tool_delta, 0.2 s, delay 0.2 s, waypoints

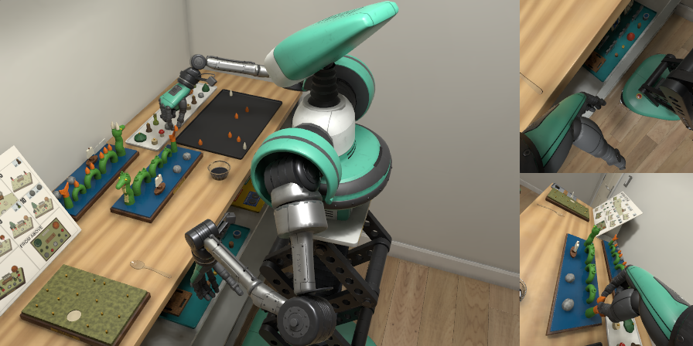R -273 900 1395, -6 100 -8, -75 -10 -66, 2, tips 15 33 125, 16 57 126, 7 44 67, -10 41 59, -22 41 54. L -79 1062 846, 54 78 -31, 60 -61 -51, 96, tips 15 12 123, 21 -106 124, 4 -106 125, -13 -107 122, -28 -104 102. Base. Camera 1035, 1 62 79, 100 -1 0

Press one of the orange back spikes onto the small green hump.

R502545523499499503498t501508497i502491497m500500498r500501498l501500500 L500500500501500500500 B500500500
